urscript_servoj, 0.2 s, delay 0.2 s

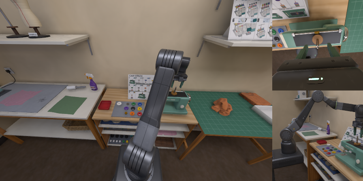R joints 24 48 52 0 81 -24, 613 -314 299, 0 0 -100, 2 -100 0, 68. Torso joints 482. Base. Camera -82 4 776, 79 5 -62, 7 -100 0
servoj([0.4117, 0.8293, 0.8989, -0.0037, 1.4146, -0.4264])
rq_move(98)
set_torso([0.482])
set_base([0.000, 0.000, 0.0000])

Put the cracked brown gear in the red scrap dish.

servoj([0.4122, 0.8829, 0.9804, -0.0036, 1.2793, -0.4263])
set_base([0.000, 0.000, -0.0001])
